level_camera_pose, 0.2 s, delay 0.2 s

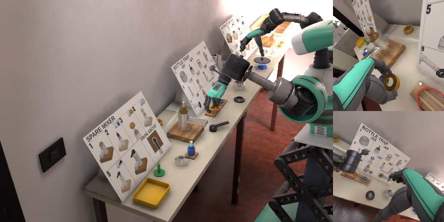R 411 748 1821, 0 100 0, -78 0 62, 96, tips 15 -12 123, 21 106 124, 4 106 125, -13 107 122, -28 104 102. L 202 990 1680, 0 100 0, 75 0 66, 42, tips 15 -17 124, 23 -75 125, 6 -74 125, -10 -43 56, -22 -42 51. Camera 1071, -2 51 86, 100 3 0
R603687705500600500422500562096t500500500i500500500m500500500r500500500l500500500 L551747670500600500575500566042t500500500i500500500m500500500r500500500l500500500

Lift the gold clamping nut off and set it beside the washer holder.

L551761670501600500582500557027t501485497i499507499m500507498l501501500
